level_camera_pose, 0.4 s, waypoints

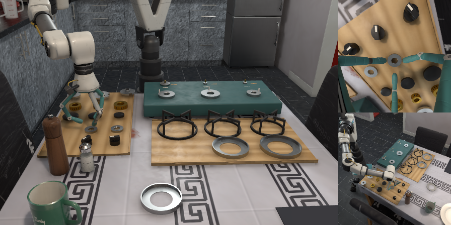R -269 529 966, 0 100 1, -59 0 81, 48, tips 0 -30 168, 27 15 168, -26 15 168. Base. Camera 549, 0 44 90, 100 -1 0
R433632491500600501441500581048t500500500i500500500m500500500 B500500500

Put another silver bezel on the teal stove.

R433641491500600500441500581048
